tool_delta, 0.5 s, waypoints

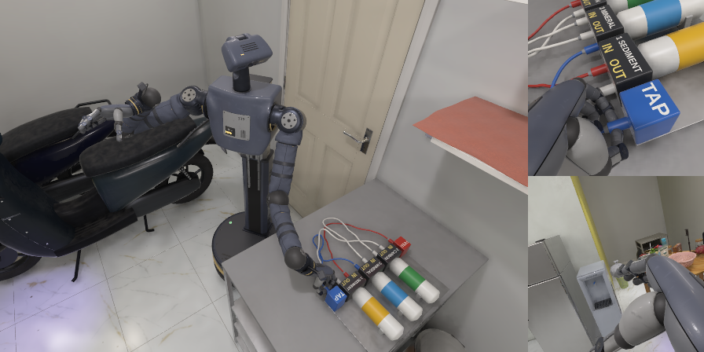R -538 560 821, -16 44 -89, -94 -35 -1, 96, tips 15 -12 123, 21 106 124, 4 106 125, -13 107 122, -28 104 102. L 240 1036 511, 18 90 -39, -81 -9 -58, 1, tips 18 -35 106, 18 -58 107, 6 -45 63, -10 -42 56, -22 -42 51. Camera 1058, 1 67 74, 100 -1 0

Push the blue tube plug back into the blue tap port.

R500500500 L509500504509500480499t503479486i505521485m500500500r500500500l500500500
